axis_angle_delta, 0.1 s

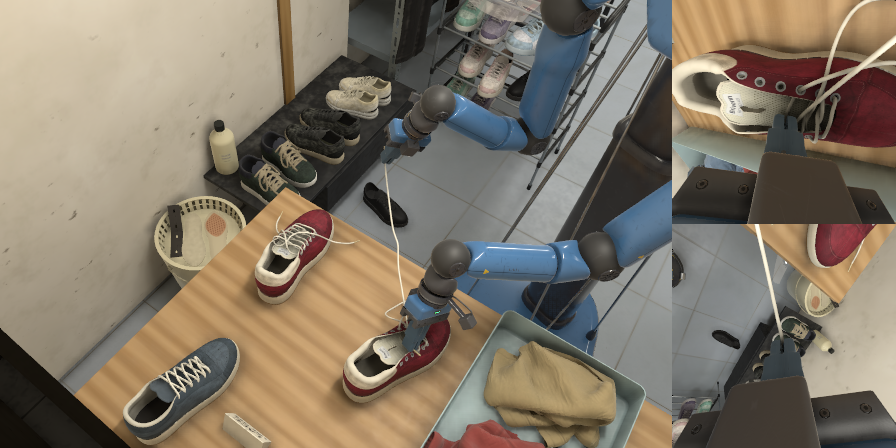R 368 -370 986, 25 -34 -91, 84 -38 38, 2. L 599 19 901, 43 16 -89, -90 10 -42, 2. Base. Camera 1045 342 2039, -35 -47 -81, -82 57 2

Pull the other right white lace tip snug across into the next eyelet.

right position: 0.0 0.0 0.0; gripper: 0.0
left position: 0.0 0.0 0.1; rotation: 0.51 -0.19 -0.84 0.1; gripper: 0.0
base: 0.0 0.0 0.0
